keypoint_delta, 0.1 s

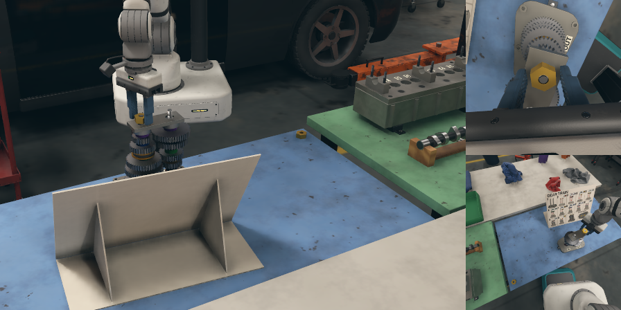R -210 672 1409, 0 100 0, -77 0 63, 42. Base. Camera 902, 1 48 88, 100 -2 0

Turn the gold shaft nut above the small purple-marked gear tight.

R500500500487500511513500489
